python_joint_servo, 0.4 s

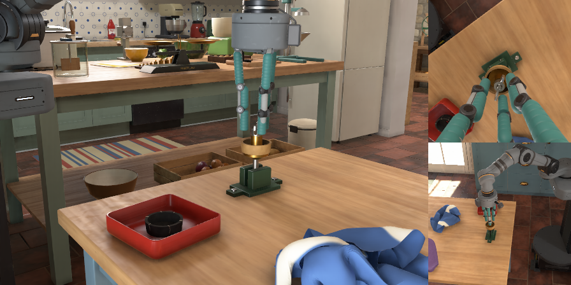R joints -25 -9 49 60 -24 85 12, 587 333 129, -1 0 -100, 4 100 0, 32. Torso joints 705. Base. Camera 1077 -346 314, -64 73 -26, 75 66 0
arm.servo_j([-0.441, -0.159, 0.849, 1.047, -0.424, 1.489, 0.209])
arm.gripper.move(0.032)
torso.move(0.705)
base.move(0.000, 0.000, 0.000)

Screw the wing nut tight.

arm.servo_j([-0.423, -0.185, 0.661, 1.169, -0.416, 1.465, 0.226])
arm.gripper.move(0.078)
